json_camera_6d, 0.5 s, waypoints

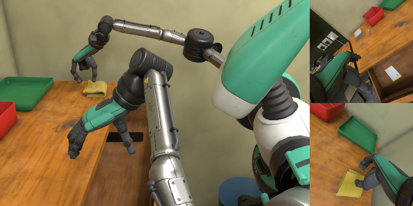R -258 -91 1175, 9 90 43, -98 1 19, 40, tips 15 19 124, 24 74 125, 6 75 126, -10 40 65, -22 39 59. L -110 99 676, 0 89 46, 100 3 -5, 96, tips 15 12 123, 21 -106 124, 4 -106 125, -13 -107 122, -28 -104 102. Camera 684, 0 -89 -46
{"right": {"position": [-0.258, -0.091, 1.175], "rotation": [-0.165, 0.436, -0.885, -0.982, 0.009, 0.187], "gripper": 0.040, "thumb": [0.015, 0.019, 0.124], "index": [0.024, 0.074, 0.125], "middle": [0.006, 0.075, 0.126], "ring": [-0.010, 0.040, 0.065], "little": [-0.022, 0.039, 0.059]}, "left": {"position": [-0.110, 0.099, 0.676], "rotation": [0.057, -0.454, 0.889, 0.998, 0.026, -0.051], "gripper": 0.096, "thumb": [0.015, 0.012, 0.123], "index": [0.021, -0.106, 0.124], "middle": [0.004, -0.106, 0.125], "ring": [-0.013, -0.107, 0.122], "little": [-0.028, -0.104, 0.102]}}

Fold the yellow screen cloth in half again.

{"right": {"position": [-0.246, -0.103, 1.162], "rotation": [-0.552, 0.380, -0.742, -0.832, -0.194, 0.519], "gripper": 0.041, "thumb": [0.015, 0.019, 0.124], "index": [0.024, 0.074, 0.125], "middle": [0.006, 0.075, 0.126], "ring": [-0.010, 0.040, 0.065], "little": [-0.022, 0.039, 0.059]}, "left": {"position": [-0.110, 0.099, 0.676], "rotation": [0.057, -0.454, 0.889, 0.998, 0.025, -0.051], "gripper": 0.096, "thumb": [0.015, 0.012, 0.123], "index": [0.021, -0.106, 0.124], "middle": [0.004, -0.106, 0.125], "ring": [-0.013, -0.107, 0.122], "little": [-0.028, -0.104, 0.102]}}
